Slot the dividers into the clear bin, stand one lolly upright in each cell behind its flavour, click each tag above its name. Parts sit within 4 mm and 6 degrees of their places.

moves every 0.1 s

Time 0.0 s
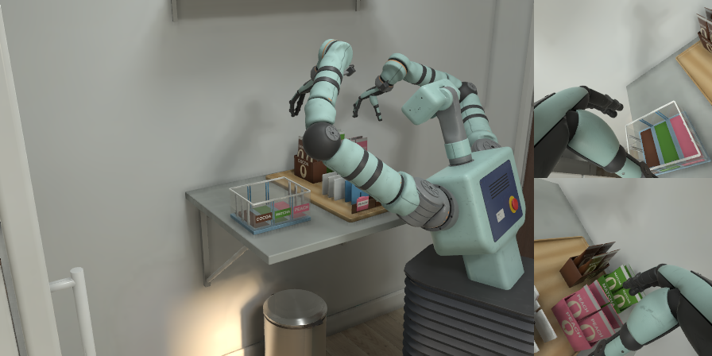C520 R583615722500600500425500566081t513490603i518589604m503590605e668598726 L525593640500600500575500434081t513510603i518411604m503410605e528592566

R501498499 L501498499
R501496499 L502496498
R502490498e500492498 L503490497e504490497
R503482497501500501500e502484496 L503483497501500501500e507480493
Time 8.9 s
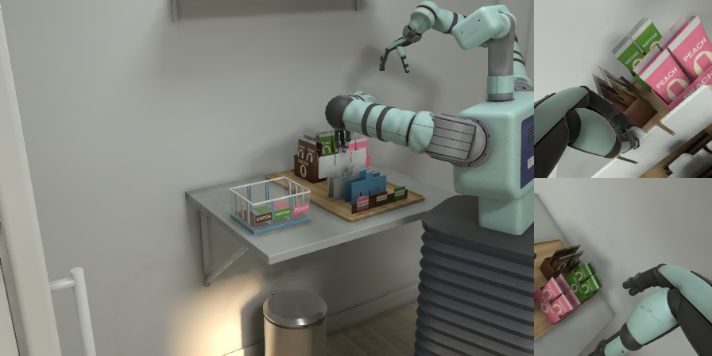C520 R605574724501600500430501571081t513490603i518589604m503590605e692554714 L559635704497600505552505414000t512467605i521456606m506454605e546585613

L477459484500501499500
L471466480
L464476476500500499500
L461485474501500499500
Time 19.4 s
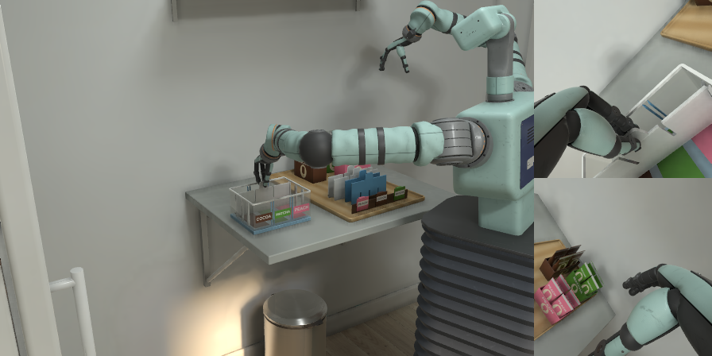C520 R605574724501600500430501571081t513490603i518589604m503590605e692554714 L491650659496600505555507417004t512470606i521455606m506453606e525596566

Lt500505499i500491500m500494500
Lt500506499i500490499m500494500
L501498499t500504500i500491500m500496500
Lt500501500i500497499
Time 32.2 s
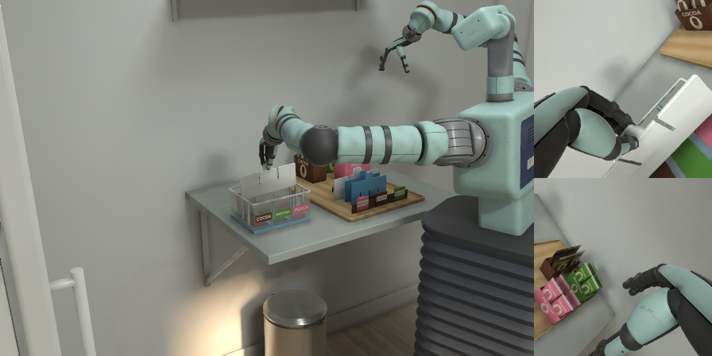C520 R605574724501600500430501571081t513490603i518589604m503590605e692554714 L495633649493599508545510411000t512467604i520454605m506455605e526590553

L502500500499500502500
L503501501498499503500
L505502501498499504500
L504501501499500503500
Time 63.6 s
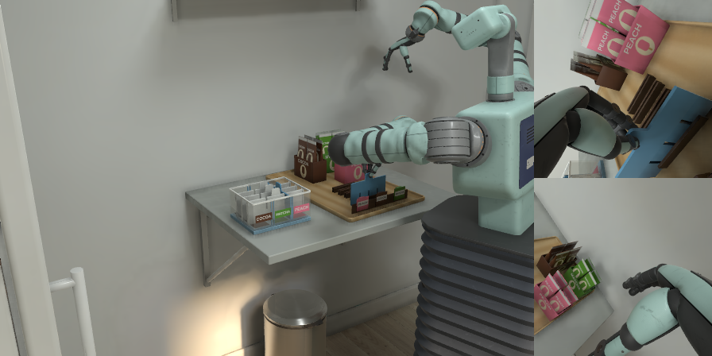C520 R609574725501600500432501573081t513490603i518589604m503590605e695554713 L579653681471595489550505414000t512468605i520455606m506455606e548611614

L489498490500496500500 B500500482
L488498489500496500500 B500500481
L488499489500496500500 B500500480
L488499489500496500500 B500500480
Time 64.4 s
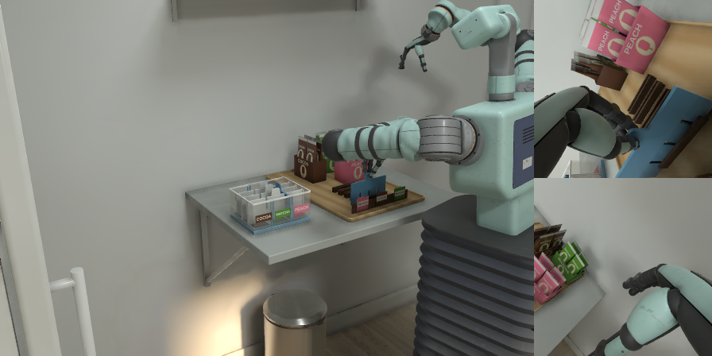C520 R622574729501600500439501580081t513490603i518589604m503590605e707554708 L579653681471595489550505414000t512468605i520455606m506455606e544610619

hold
L499498498
hold
hold
hold
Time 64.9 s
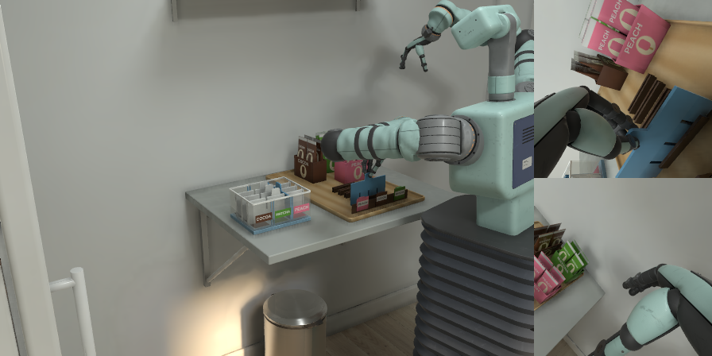C520 R623574729501600500440501580081t513490603i518589604m503590605e708554708 L578653681471595489550505414000t512468605i520455606m506455606e544610619

L500493498
L499485498500501500500
L494473497500503500500
L488462494500505500500
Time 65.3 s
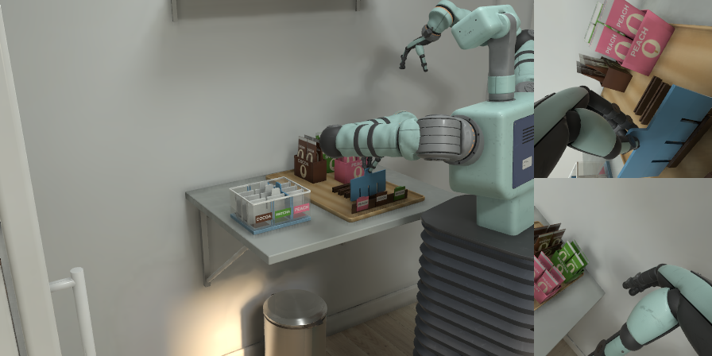C520 R623574729501600500440501580081t513490603i518589604m503590605e708554708 L578648681471595489549505413000t512468605i520455606m506455606e542606619

L481455492500509499500
L476452490500512499500e477485475
L470453488500514499500e476492469
L465457487500516499500
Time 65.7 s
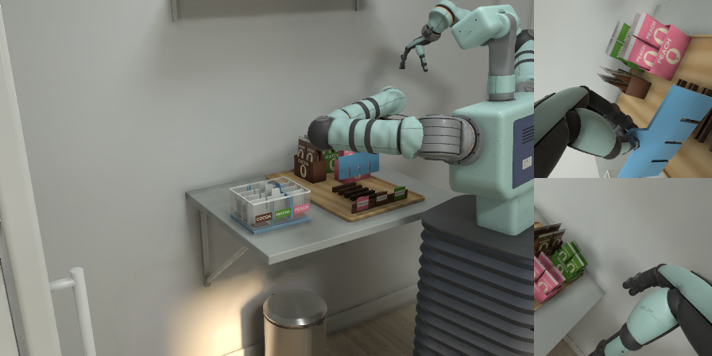C520 R623574729501600500440501580081t513490603i518589604m503590605e708554708 L567626676471596495533505406000t512468605i520455606m506455606e532598608

L459465485500519499500
L454473483500522499500
L451483482499524498500e485520452
L448490481500525499500e490523455
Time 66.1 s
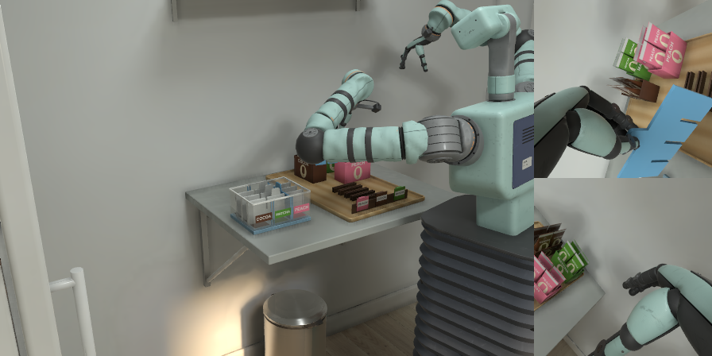C520 R623574729501600500440501580081t513490603i518589604m503590605e708554708 L548615669474596504501504400000t512468605i520455606m506455606e524603587

L447495481501525499500e494521460
L447498481500526499500e498516470
L446499482500526499500e500510481
L447499482499526499500e500504492
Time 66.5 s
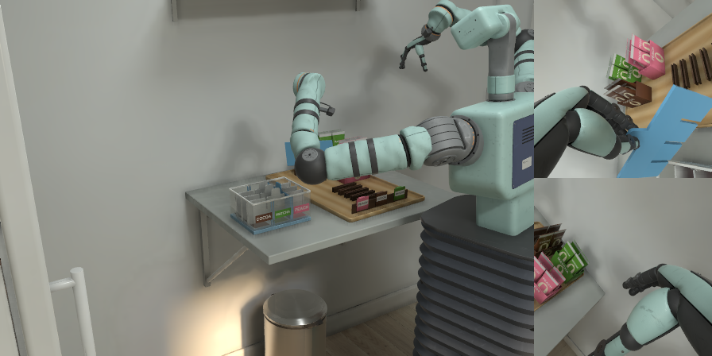C520 R623574729501600500440501580081t513490603i518589604m503590605e708554708 L524614661481597514463506407000t512468605i520455606m506455606e523610572

L447499482499526500500
L448499483500525500500
L452501484500524500500
L457503485500522500500
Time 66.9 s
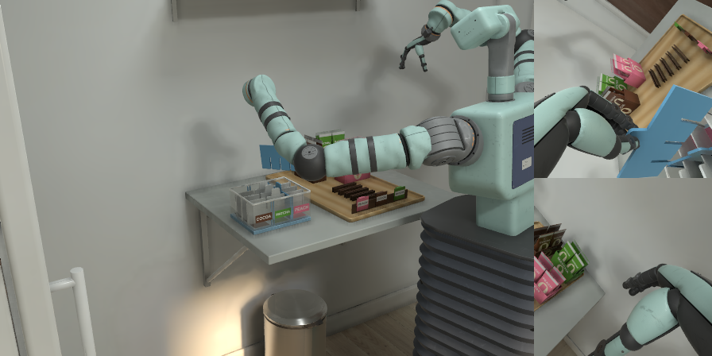C520 R622574729501600500440501580081t513490603i518589604m503590605e708554708 L501614652490597521431508428000t512468605i520455606m506455606e522606575

L466510488499518500500
L474518491499514501500
L483521494499509501500
L490520496498506502500
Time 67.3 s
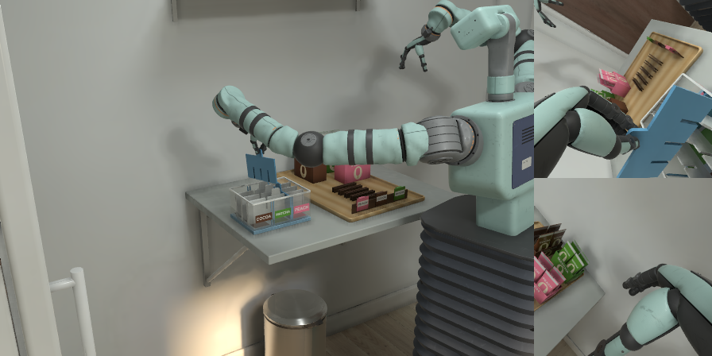C520 R622574729501600500440501580081t513490603i518589604m503590605e708554708 L489622648496597523417510445000t512468605i520455606m506455606e523601584

L496511498
hold
L502498499500500501500
hold
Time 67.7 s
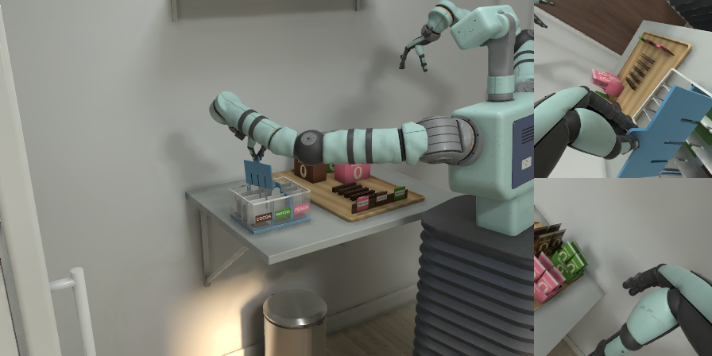C520 R623574729501600500440501580081t513490603i518589604m503590605e708554708 L487625647496597522416508447000t512468605i520455606m506455606e524601586

L502499499
L503500499501504501500
L504500498502507501500
L503500498502505501500
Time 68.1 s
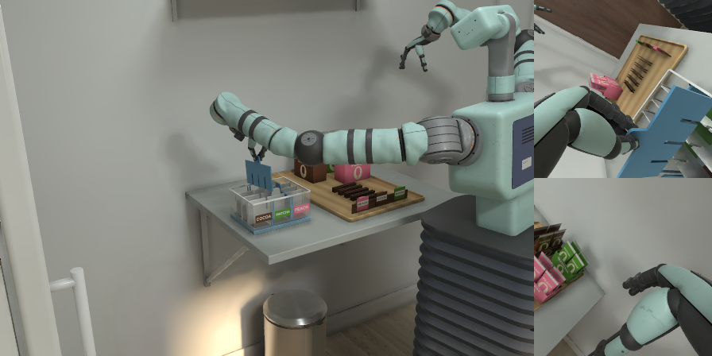C520 R622574729501600500440501580081t513490603i518589604m503590605e708554708 L488626647496597524413508452000t512468605i520455606m506455606e524601586

L502500499
hold
hold
hold
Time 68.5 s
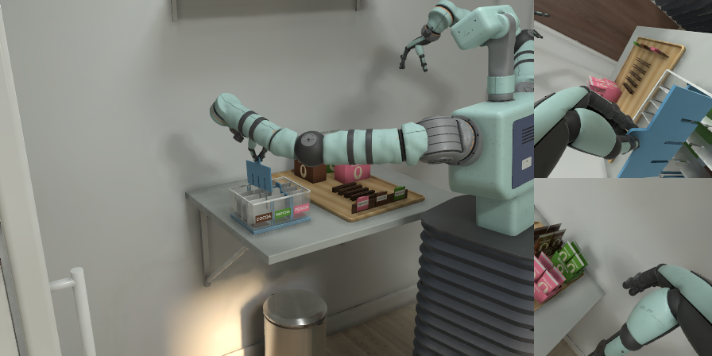C520 R623574729501600500440501580081t513490603i518589604m503590605e708554708 L488626647496597525412508453000t512468605i520455606m506455606e524602586

hold
hold
L503498499
hold
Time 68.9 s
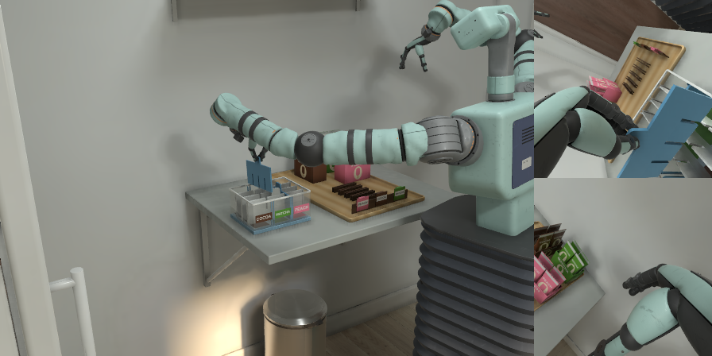C520 R622574729501600500440501580081t513490603i518589604m503590605e708554708 L488626647496597525412508453000t512468605i520455606m506455606e524602586

hold
hold
L502500499
L502503499501500500500
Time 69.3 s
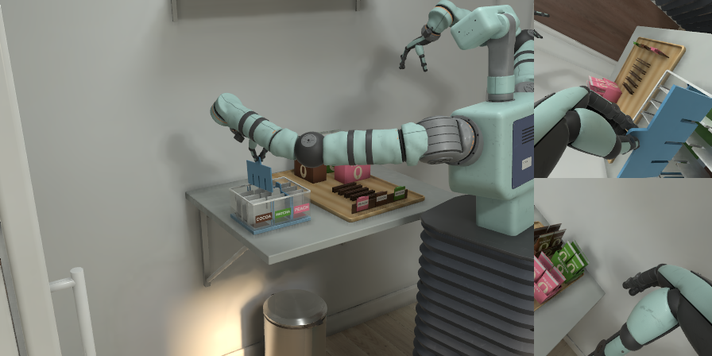C520 R623574729501600500440501580081t513490603i518589604m503590605e708554708 L488626647496597525412508453000t512468605i520455606m506455606e524602585

L501505499
L501506499
L501506499
L501505500
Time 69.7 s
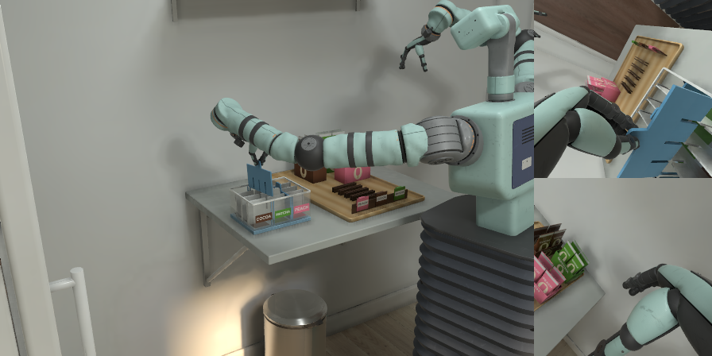C520 R622574729501600500440501580081t513490603i518589604m503590605e708554708 L488630647496597526412509453000t512468605i520455606m506455606e524605585

hold
hold
hold
L501499500
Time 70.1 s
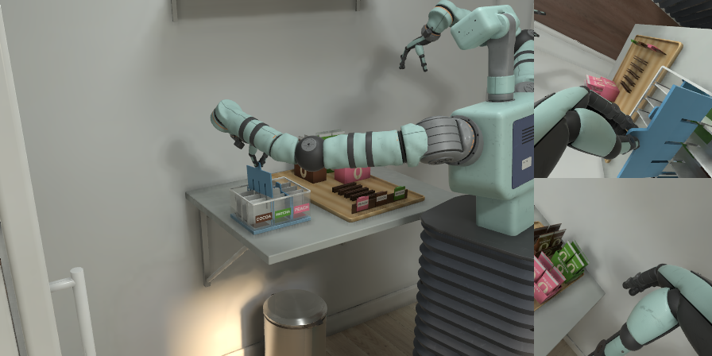C520 R623574729501600500440501580081t513490603i518589604m503590605e708554708 L488630648496597526412509453000t512468605i520455606m506455606e524605585

L501500501
L502502498502500501500
L504503494505500503500
L504504492506500503500
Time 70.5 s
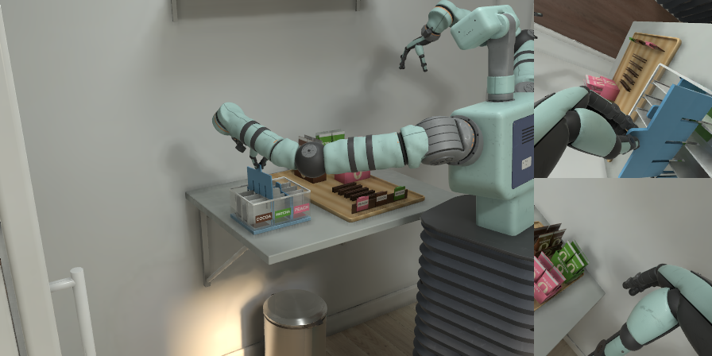C520 R623574729501600500440501580081t513490603i518589604m503590605e708554708 L489632647493595530412508454000t512468605i520455606m506455606e524608582

L504504492506500503500
hold
hold
hold
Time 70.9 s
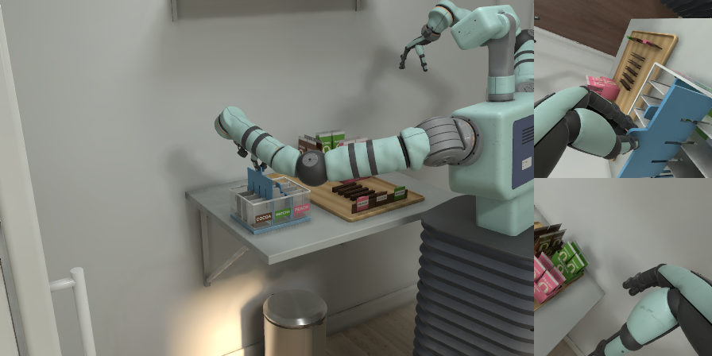C520 R622574729501600500440501580081t513490603i518589604m503590605e708554708 L489633646491594534412508454000t512468605i520455606m506455606e524612578

hold
hold
L502507498501500500500
L502517498
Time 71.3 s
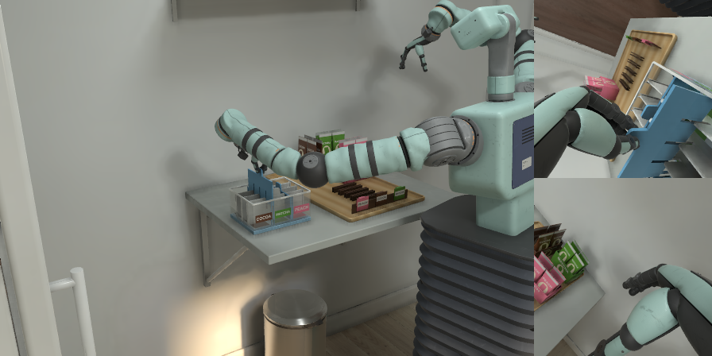C520 R623574729501600500440501580081t513490603i518589604m503590605e708554708 L489635646491594534412508454000t512468605i520455606m506455606e524613577

L501524499i500503499m499505497
L501527499
L501524498
L502517499501500501500t501494498i499502499m500504498
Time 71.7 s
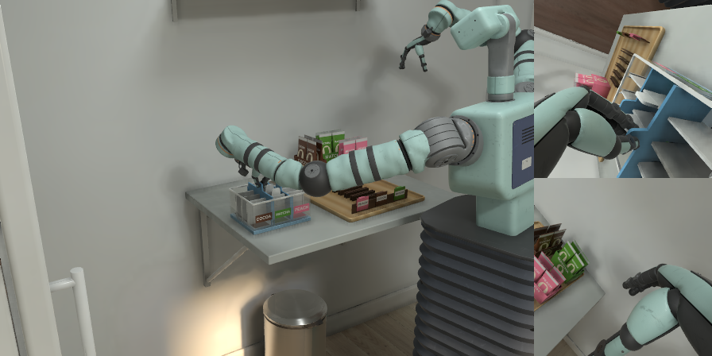C520 R622574729501600500440501580081t513490603i518589604m503590605e708554708 L489647645491593535412508454000t512468605i521455606m505455605e526619577

L502508499t500498500i499501500m500501500
Lt500501500i500499500m500499500
Lt500501500i500499500m500499500
Lt500502500i500498500m500498500
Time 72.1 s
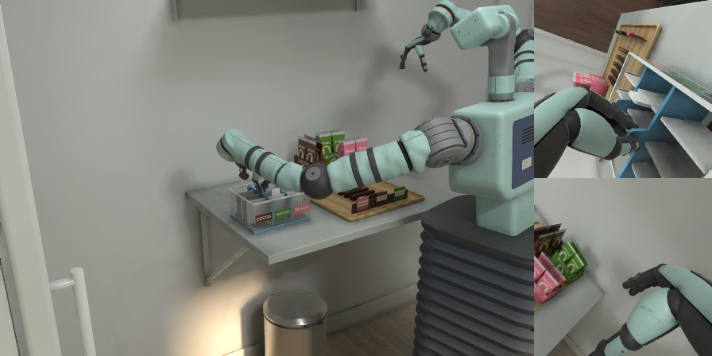C520 R623574729501600500440501580081t513490603i518589604m503590605e708554708 L489649645490593535412508454003t512470605i521454606m505454606e527621577

Lt500502500i500497500m500497500
Lt500505500i500493500m500494500
Lt500504500
Lt500502499i500496499m500496499
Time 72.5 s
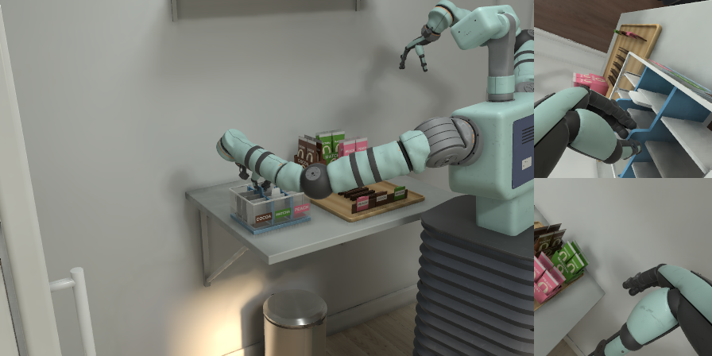C520 R622574729501600500440501580081t513490603i518589604m503590605e708554708 L489649645490593535412508454012t512474605i521448606m505449606e527621577

hold
hold
hold
L501498499
L501494499
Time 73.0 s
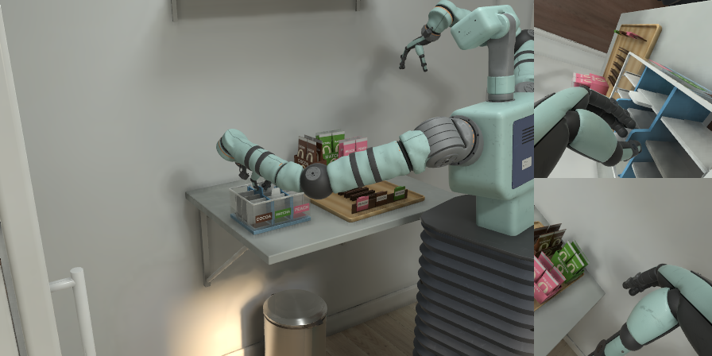C520 R622574729501600500440501580081t513490603i518589604m503590605e708554708 L489649645490593535412508454013t512473604i521448605m505448605e527621577

L501491499
L501493499
hold
hold
hold
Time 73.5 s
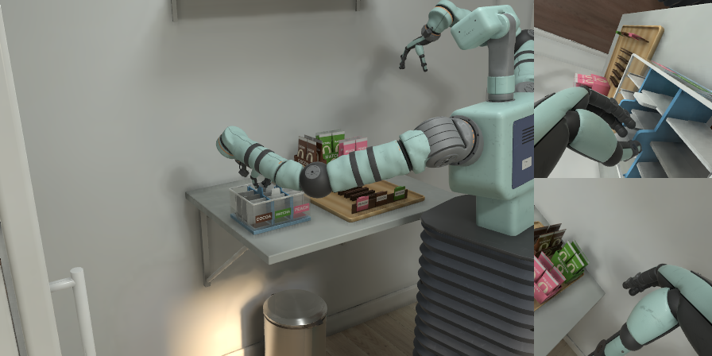C520 R623574729501600500440501580081t513490603i518589604m503590605e708554708 L489647645490593535411508454013t512473604i521448605m505448605e526620577

L503494498
L507489496
L511482492
L514475489
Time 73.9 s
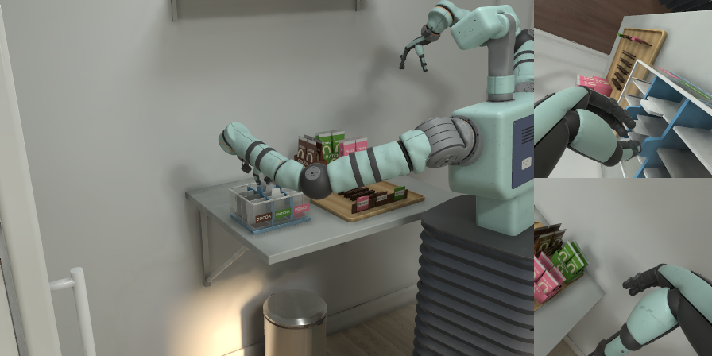C520 R622574729501600500440501580081t513490603i518589604m503590605e708554708 L491644644490593535412508454013t512473604i521447605m505448605e526620573

L516467487
L517464487
L517466487
L517472487
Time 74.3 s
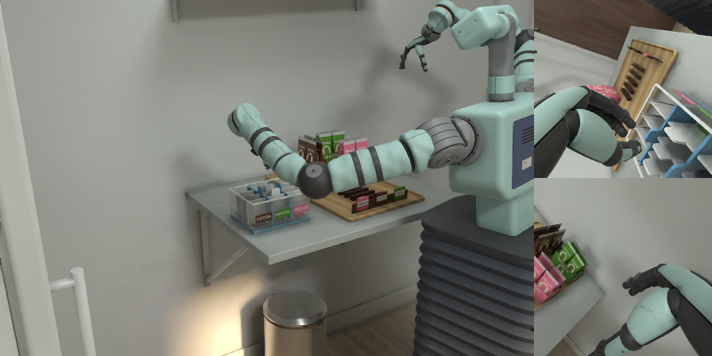C520 R623574729501600500440501580081t513490603i518589604m503590605e708554708 L499628639490593535412507454013t512473604i521447605m505448605e524615564

L515481489
L512488491
L507494495
hold
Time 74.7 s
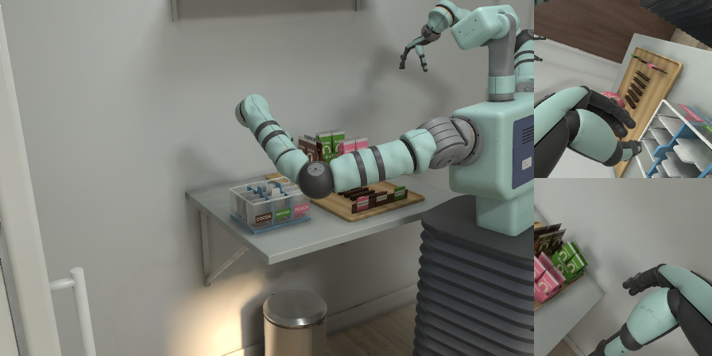C520 R623574729501600500440501580081t513490603i518589604m503590605e708554708 L504623635490593535412508454013t512473604i521447605m505448605e524613558

hold
L501498499
L501498499
B502503502
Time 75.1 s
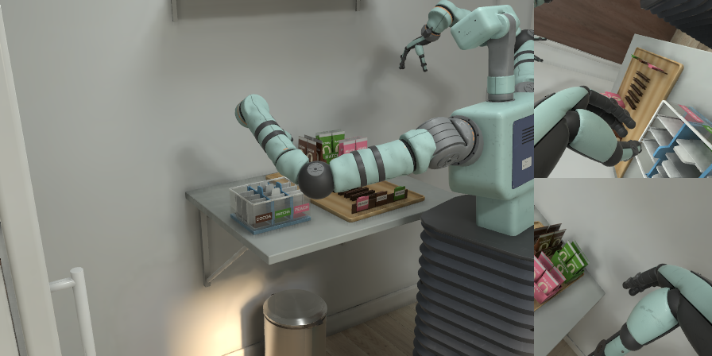C520 R622574729501600500440501580081t513490603i518589604m503590605e708554708 L504623635490593535412508454013t512473604i521447605m505448605e524613558

B507510508
B513520517
B520531526
B525540533
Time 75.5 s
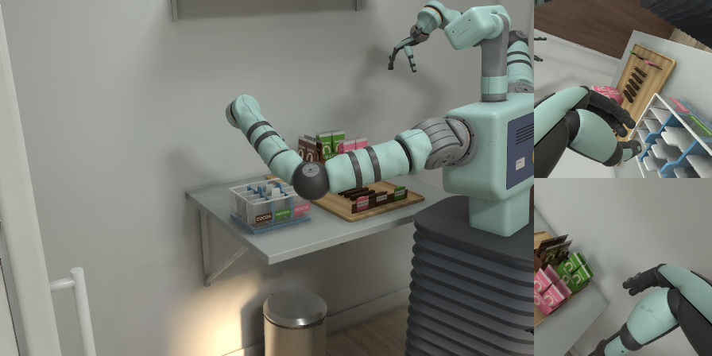C520 R608574727500600499436500577081t513490603i518589604m503590605e691554709 L494622627488593534414507450013t512473604i521447605m505448605e516613551

B529546538
B532550541
B533552542
B531551542
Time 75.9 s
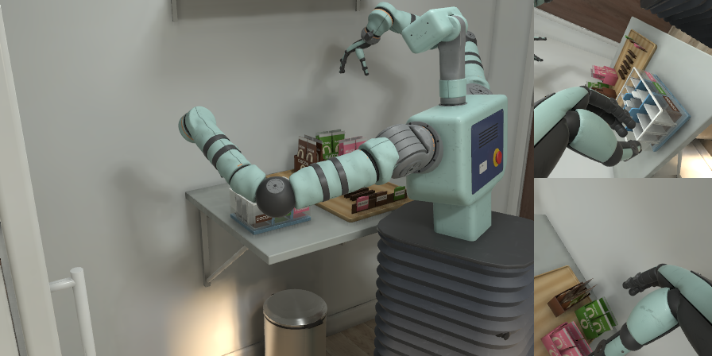C520 R564575715501600500427501568081t513490603i518589604m503590605e652554708 L464623602485593533421508440013t512473604i521447605m505448605e497613530

B529547540
B526541535
B522534528
B516525521
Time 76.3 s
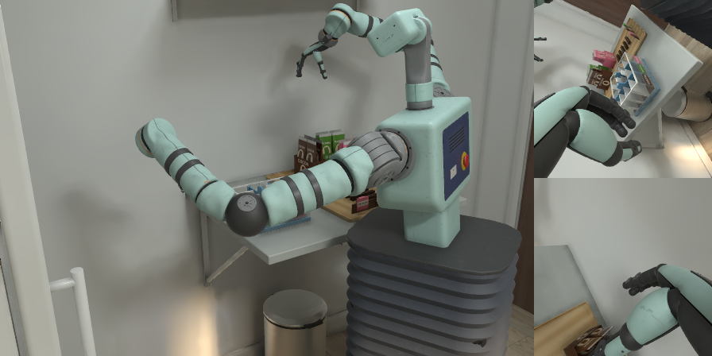C520 R530574700501600500420501560081t513490603i518589604m503590605e619554704 L442623577481593531428509431013t512473604i521447605m505448605e484613509

B510515512
hold
hold
hold
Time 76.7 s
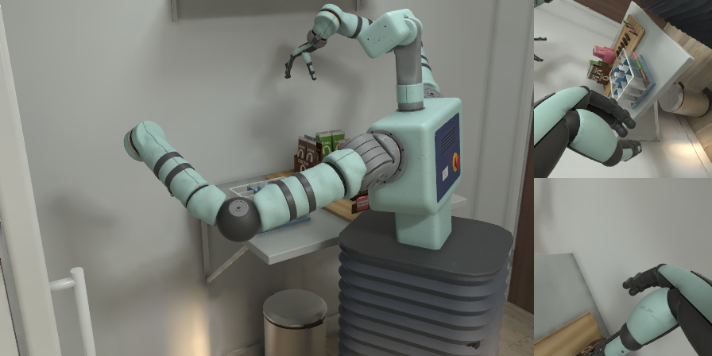C520 R523574697501600500419501558081t513490603i518589604m503590605e612554703 L438623572481593531429508430013t512473604i521447605m505448605e481613505

hold
hold
hold
hold
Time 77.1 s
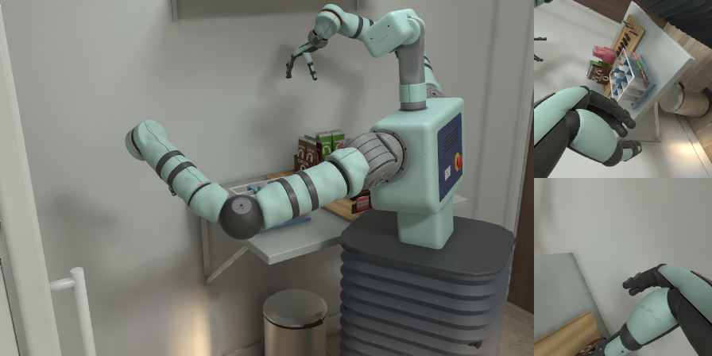C520 R524574698501600500419501558081t513490603i518589604m503590605e612554703 L439623573481593531429508430013t512473604i521447605m505448605e481613506

hold
hold
hold
R501499500
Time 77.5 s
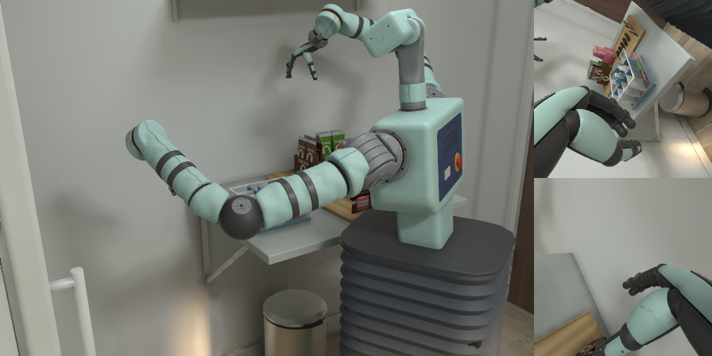C520 R524574698501600500419501558081t513490603i518589604m503590605e612554703 L439623573480593531429508430013t512473604i521447605m505448605e481613506

Ri501500500m501500500
Ri502500500
Rm502500500
hold
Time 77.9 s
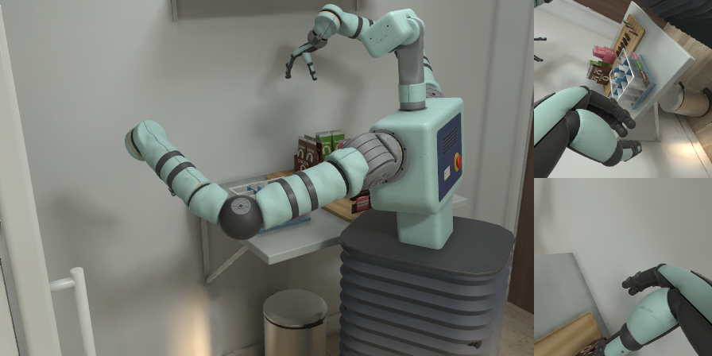C520 R524574698501600500419501558081t513490603i519589604m504590605e612554703 L439623573480593531429508430013t512473604i521447605m505448605e481613506

hold
hold
hold
hold
Re503490494
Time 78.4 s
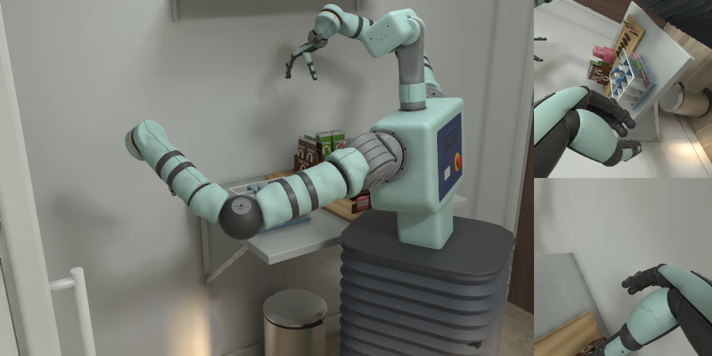C520 R524574698501600500419501558081t513490603i520589604m505590605e612554703 L439623573480593531429508430013t512473604i521447605m505448605e481613506

Re506482489
Re506481488
Re505481487
Re504480486
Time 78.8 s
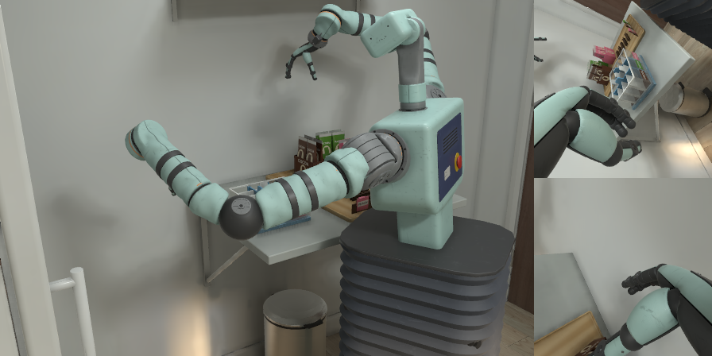C520 R524574698501600500419501558081t513490603i520589604m505590605e615546698 L439623573480593531429508430013t512473604i521447605m505448605e481613506

R501499499e503480485
Re502479483
Re501479482
Re500478480
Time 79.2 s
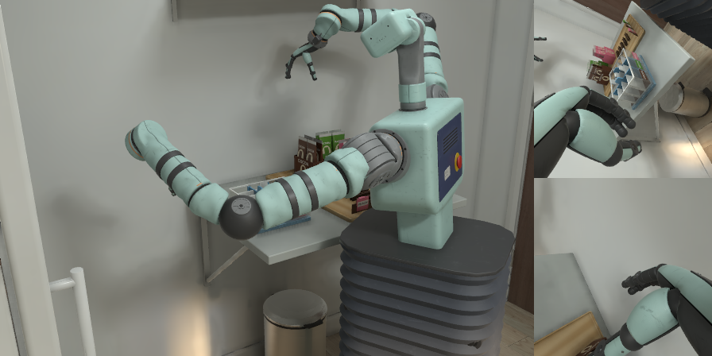C520 R524574697501600500419501558081t513490603i520589604m505590605e617537690 L439623573480593531429508430013t512473604i521447605m505448605e481613506

Re499477477
Re497481479
hold
hold
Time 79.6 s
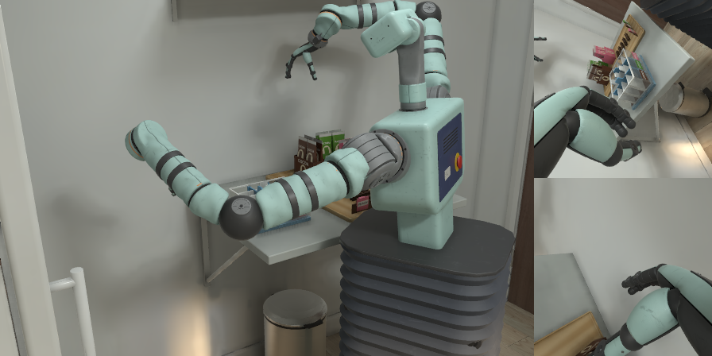C520 R524574697501600500419500558081t513490603i520589604m505590605e618529683 L439623573480593531429508430013t512473604i521447605m505448605e481613506

hold
hold
R502499500
R501499500 L502497499
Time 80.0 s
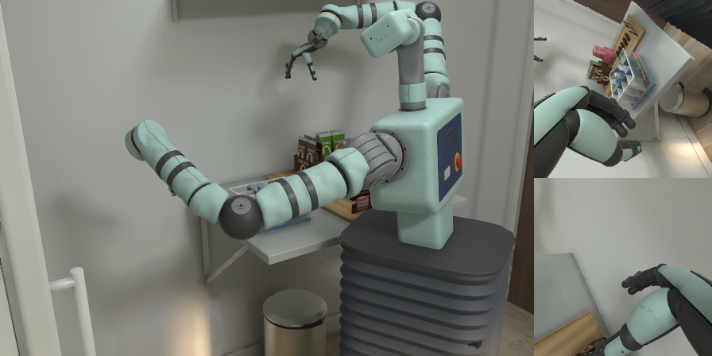C520 R524574698501600500419501558081t513490603i520589604m505590605e618529683 L439623573480593531429508430013t512473604i521447605m505448605e481613506

R501500500e497494499 L502493499e500489498
Re497489499 L501488500e501480496
Re497487501 L501484499e502477498
Re497486502 L502483499e502478499
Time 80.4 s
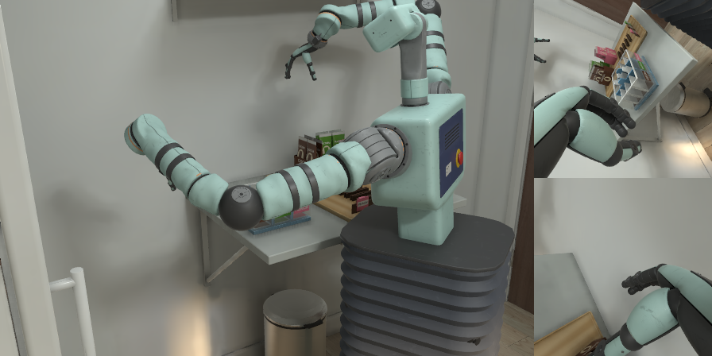C520 R524575698501600500419501558081t513490603i520589604m505590605e618526682 L439620573480593531429508430013t512473604i521447605m505448605e482606504

Re496484501 L502481500e502477500
Re496483501 L501482501e502478501
R501499500e496484501 L501483501e502480502
Re496487501 L501485500e501484502
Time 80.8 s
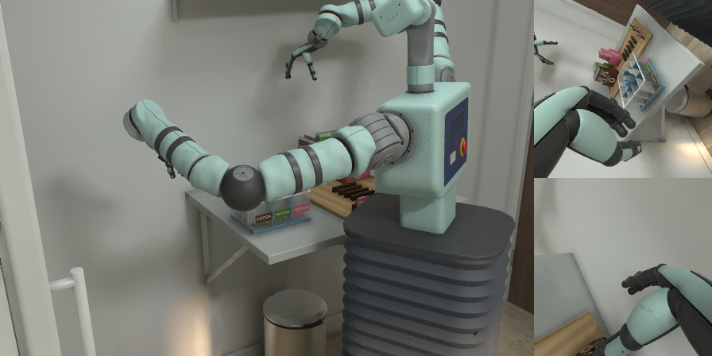C520 R524574698501600500419501558081t513490603i520589604m505590605e617518683 L439611573480593531429508430013t512473604i521447605m505448605e483596504

R502499500e497490501 L501489500e501487501
R502498500e498494501 L501492500e500491501
L501496500e500496501
hold
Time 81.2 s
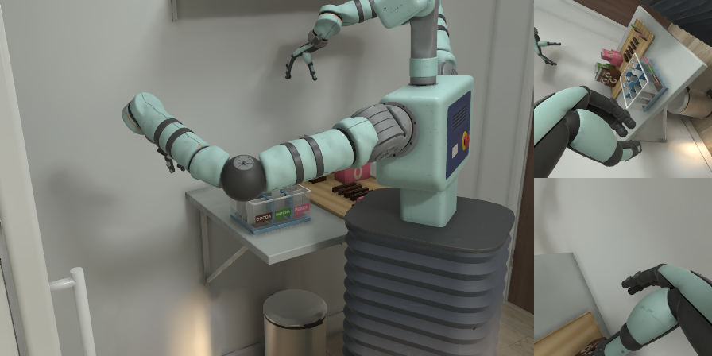C520 R524575698501600500419501558081t513490603i520589604m505590605e616515683 L439608573480593531429508430013t512473604i521447605m505448605e483592504

hold
hold
hold
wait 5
R501499499
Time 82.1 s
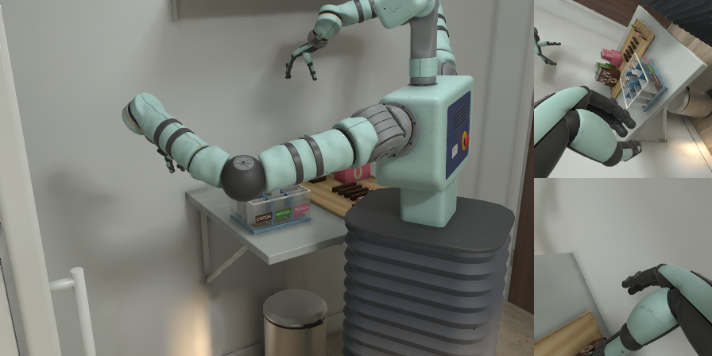C520 R524574698501600500419501558081t513490603i520589604m505590605e616515683 L439608573480593531429508430013t512473604i521447605m505448605e483592504

R499499497498501501500
R497499494495503504500
R494499490491505506500e498501502
R491499486487507508500e497501502
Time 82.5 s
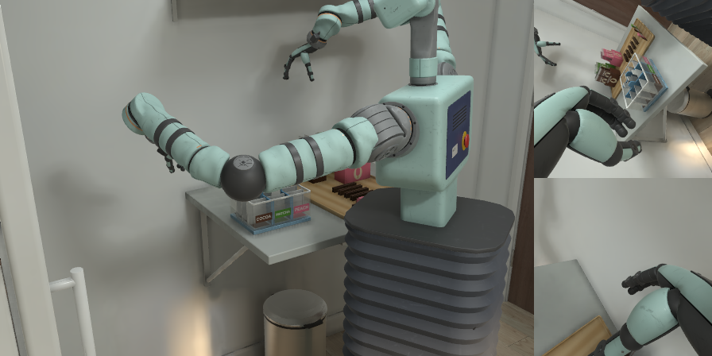C520 R522575695496600492421502562081t513490603i520589604m505590605e616516683 L439608573480593531429508430013t512473604i521447605m505448605e483592504

R488499482483510511500e496502502
R485498479478512512500e496503503
R483495476474514513500e496504504
R481492474470517514500e496504505
